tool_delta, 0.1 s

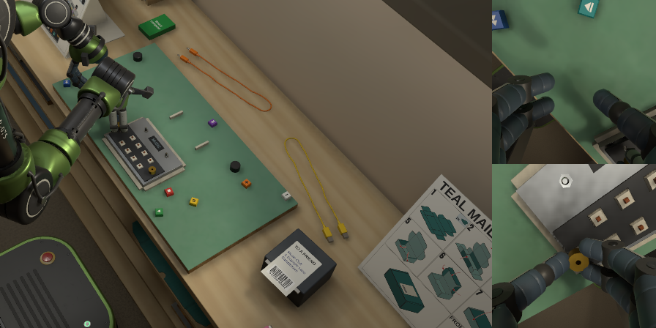R -196 1142 946, 0 100 0, 12 0 -99, 7, tips 0 -12 145, 12 13 146, -12 12 147. L -275 1123 1052, 0 100 0, 100 0 -6, 33, tips 0 26 146, 12 -25 147, -12 -24 146. Base. Camera 1215, 8 80 59, 99 -10 0

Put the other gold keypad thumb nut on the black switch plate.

R500500501499500500493t500506498i500496499m500495498 L500500500500500500499t500500500i500500500m500499501 B500500500
